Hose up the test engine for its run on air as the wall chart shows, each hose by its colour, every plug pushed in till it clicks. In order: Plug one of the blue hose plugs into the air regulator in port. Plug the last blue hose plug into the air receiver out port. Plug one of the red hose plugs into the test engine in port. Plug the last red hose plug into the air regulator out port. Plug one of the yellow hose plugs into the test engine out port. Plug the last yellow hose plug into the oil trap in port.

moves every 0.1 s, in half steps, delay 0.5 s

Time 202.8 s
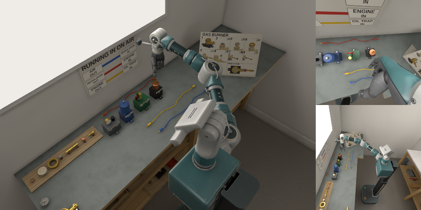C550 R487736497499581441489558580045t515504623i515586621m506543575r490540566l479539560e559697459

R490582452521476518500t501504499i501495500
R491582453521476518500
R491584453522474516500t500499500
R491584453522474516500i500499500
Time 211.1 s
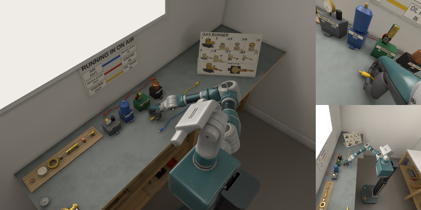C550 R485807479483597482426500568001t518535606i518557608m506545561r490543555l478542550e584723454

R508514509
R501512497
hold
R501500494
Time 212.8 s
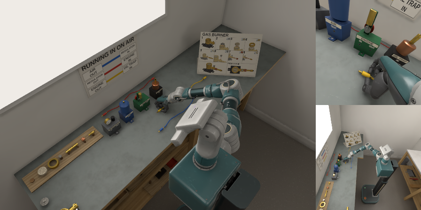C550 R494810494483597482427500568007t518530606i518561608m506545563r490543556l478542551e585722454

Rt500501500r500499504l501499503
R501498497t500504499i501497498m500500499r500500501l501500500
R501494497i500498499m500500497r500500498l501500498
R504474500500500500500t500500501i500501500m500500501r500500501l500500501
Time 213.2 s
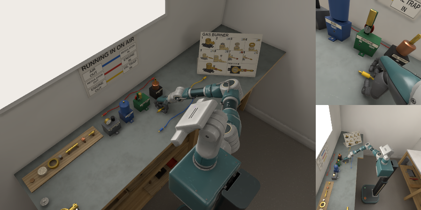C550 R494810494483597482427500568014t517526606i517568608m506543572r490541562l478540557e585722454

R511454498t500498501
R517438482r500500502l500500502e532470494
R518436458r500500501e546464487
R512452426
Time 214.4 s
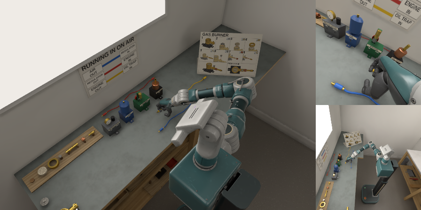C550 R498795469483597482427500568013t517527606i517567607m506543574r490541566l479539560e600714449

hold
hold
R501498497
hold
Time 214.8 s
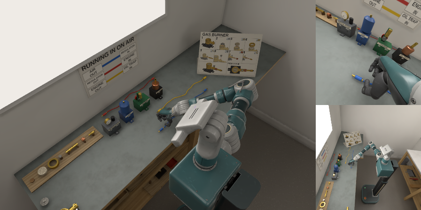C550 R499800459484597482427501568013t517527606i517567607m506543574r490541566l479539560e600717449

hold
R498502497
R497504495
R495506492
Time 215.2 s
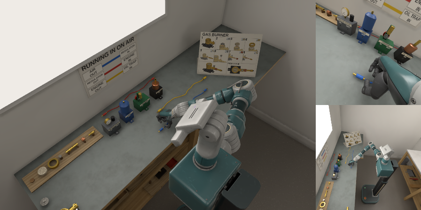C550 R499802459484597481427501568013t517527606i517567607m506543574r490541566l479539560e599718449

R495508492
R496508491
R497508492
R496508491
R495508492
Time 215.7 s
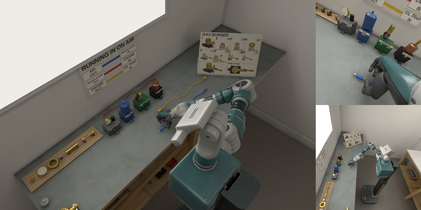C550 R498803458484597481427501568013t517527606i517567607m506543574r490541566l479539560e599718449

R495508492
R496510493
R498510494
R498510494
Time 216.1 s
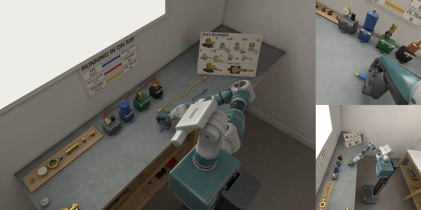C550 R497805457484597481427501568013t517527606i517567607m506543574r490541566l479539560e597720450

R500510496
R499510498
R499510498
R500512496
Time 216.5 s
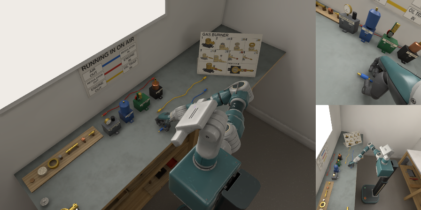C550 R496807456484597481427501568013t517527606i517567607m506543574r490541566l479539560e596721450

R500512496
R501498497
hold
hold
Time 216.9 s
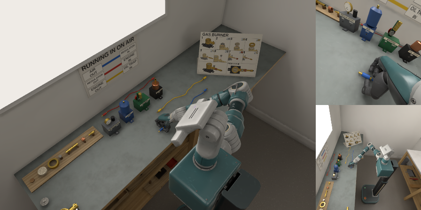C550 R496809456484597481427501568013t517527606i517567607m506543574r490541566l479539560e595722450

hold
hold
hold
R501500497
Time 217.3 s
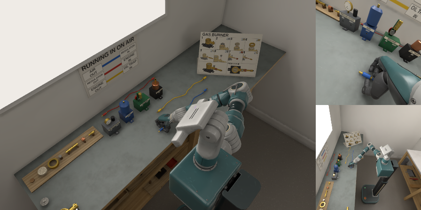C550 R496809456484597481427501568013t517527606i517567607m506543574r490541566l479539560e595723450

R501502497
hold
Rt499499501
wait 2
Rt500504500i500496500
hold
Rt500504500i500495500
Ri501495500
Rt500502500
R499502498t500502500i501495500
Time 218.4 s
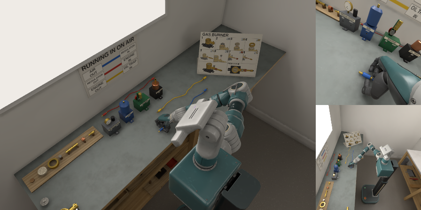C550 R496809456484597481427501568013t517527606i517567607m506543574r490541566l479539560e595723450

Rt500503500i500496500
Rt500503501i500496501
Rt500502499i500497499
R501504497t501511494i502490493m500500498r500500497l500500498
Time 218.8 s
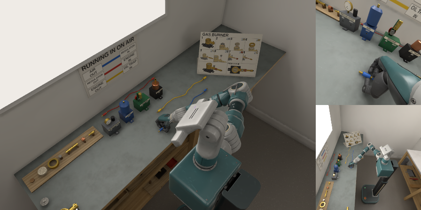C550 R496810456484597481427501568006t518531606i518561607m506543574r490541566l479539560e595723450

Rt502519488i504483487m500500497l501500497
Rt502521488i504481487m500500497r500500497
R500500496i504481488m500500497r500500497l501501497
Rm500500497r500500497
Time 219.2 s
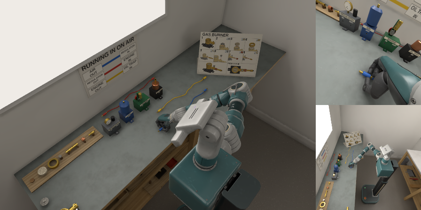C550 R496809456484597481427501568002t518533606i518558608m506543574r490541566l479539560e595723450

Rt503520488i504480487m500500497r500500497l500500498
Rm500500497r500500497l500500498
hold
R501488497t503518489i504482488m500500497r500501497l500501498
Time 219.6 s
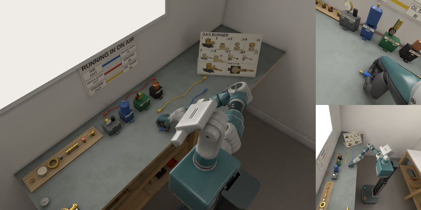C550 R496810456484597481427501568000t518535604i519556606m507543571r490540563l479539557e595723450

R500468496t502517491i503483490m500500497l500501498
R492456484500506500500t502514492i503485491
R478456462499516498500t501510495i502489494m500501498r500501498l500501498
R464464440496524498500t501505497i501493496m500501498
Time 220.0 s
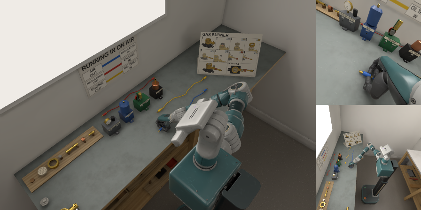C550 R496810456484597481427501568000t518536605i519556607m507543567r490540559l479540554e595723450

R452476422493532497500t501506497l500501499
R445486411493536497500t501508496i502491495m500501499r499502499
R443488408493538497500t501509496i502489494m500501500
R444486410493538497500t501511495i502488493e394554509
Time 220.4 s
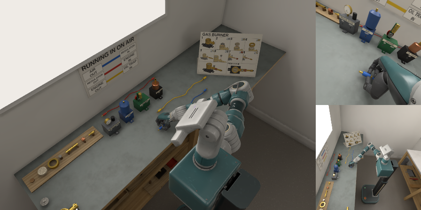C550 R495803454483597482429501570000t518535605i519556608m507543564r490541557l478541552e596721450

R445488411492538495500t502512494i503487492
R447490418492538495500t502514493i502486491r500500501
R449490424492538495500t503514492
R451492446492538495500e399534479
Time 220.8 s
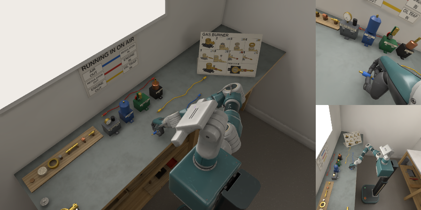C550 R485799438481596481447506585001t518535605i519557608m507545562r490543555l478542550e581731453

R458498475489538498500e420502490
R462500500488536500500t502510495i502490494r500500499e442478502
R468500509489536502500t502507496i502492495e460484500
R469498511488536503500t501505498i501494497e466492496
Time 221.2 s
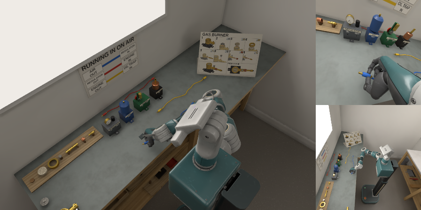C550 R474796420478596482473512596001t517535606i519556608m507545562r490543556l478542550e556743451

R469498508488536503500e467488497
R468498509488536503500i501494496e468494494
R469500508488536503500e474506488
R470500509489536505500
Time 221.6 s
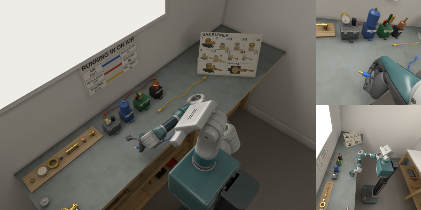C550 R465796416474595481500520598001t518535606i519556608m507545562r490543556l478542550e542742450

R469500508489538505500
R467504512489538505500
R464508514489536505500
R457516523491534504500
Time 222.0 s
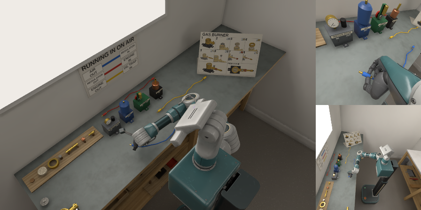C550 R457795418467592481526529592001t518534606i519557608m507545562r490543555l478542550e536741448

R447528532492530505500
R446530537493522504500
R456520535t502507497i501492496
R473508525501504502500t502509496i502491495
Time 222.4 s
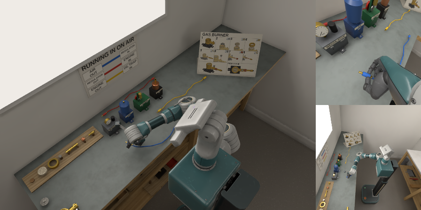C550 R451796421460590483546536581001t517534606i519557607m507545562r490543555l478542550e532743445

R489502509t502510495i502490494
Ri501491495
Rt501505498i499494497
hold
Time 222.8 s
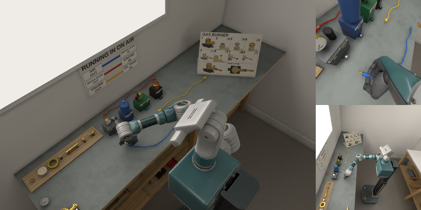C550 R439801429454588486562543566001t517534606i519557607m507545562r490543555l478542550e524745440

Ri501494497
Rt501506497
hold
hold
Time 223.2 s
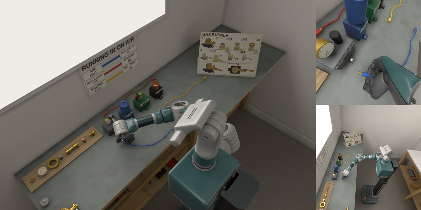C550 R437802431453587487562543565001t518535606i519556607m507545562r490543555l478542550e523745440

hold
hold
hold
R498500497
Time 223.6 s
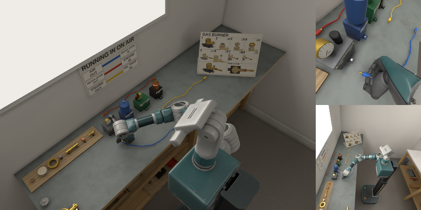C550 R437802431453587487562543565001t518534606i519556608m507545562r490543555l478542550e523745440

hold
hold
R501498497
hold
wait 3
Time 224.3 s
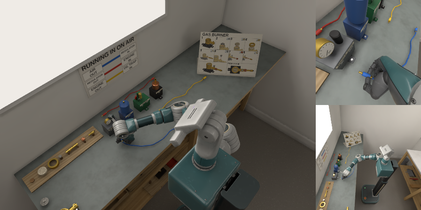C550 R436802431453587487562543566001t518534606i519556608m507545562r490543555l478542550e523745440

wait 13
R489498509499502498500t502509496i502491495r500500501l500500501
R478498521496504498500t502510495
R469496529495506496500t502511495i502489494
R469498529495506496500
R473496525
R481496519500502500500
R491498508
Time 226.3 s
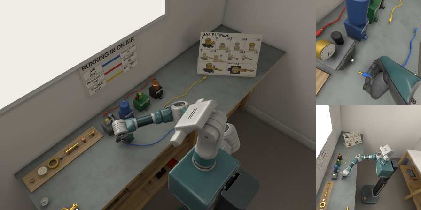C550 R434802433454588487563543564001t518534606i519556608m507545562r490543556l478542551e521744439

hold
hold
hold
hold
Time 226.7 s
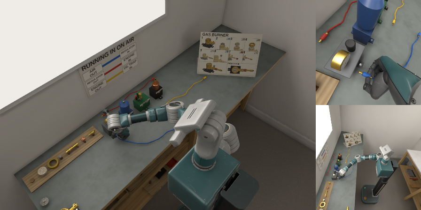C550 R428802439455588486566544561001t518534606i519556608m507545562r490543556l478542551e515741437

hold
R499500498
R496500500
R494500502502502499500
R492500503
R494498502
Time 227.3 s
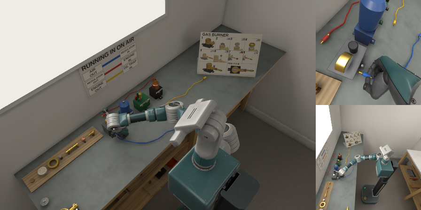C550 R428802440455588486566544561001t518534606i519556608m507545562r490543556l478542551e515741437

R497496502
R498496501
R497498502500502500500t502513493i502488493r500500499
R492500503t503515492i503486491
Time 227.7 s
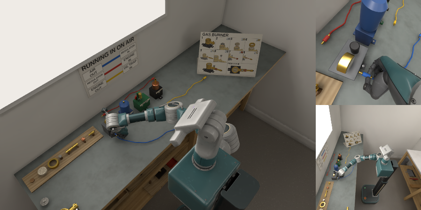C550 R427802440455588487567543561001t518534606i519556608m507545562r490543556l478542551e514741437

R491498504500502500500t503517490i502484489
R499500498500500500500t504519489i502481487
R502500499t505521488i504480487
hold
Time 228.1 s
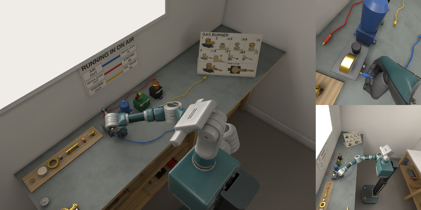C550 R426802441455588487567543561001t517535606i520556608m507545562r490543556l478542551e513741436

hold
hold
hold
R502496496t505522486i505480485
